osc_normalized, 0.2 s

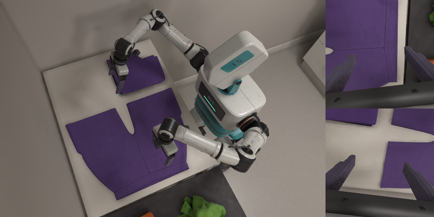R 507 -335 1011, 24 -3 -97, 14 99 0, 107. L 489 103 1022, 6 0 -100, 2 100 0, 108. Base. Camera 751 426 2243, -28 -37 -89, -86 50 6

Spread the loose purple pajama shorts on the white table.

[0.193, 0.048, -0.056, -0.013, -0.067, 0.007, -0.55, 0.164, 0.035, -0.057, -0.007, -0.053, -0.013, -0.58, 0.000, 0.000, 0.000]
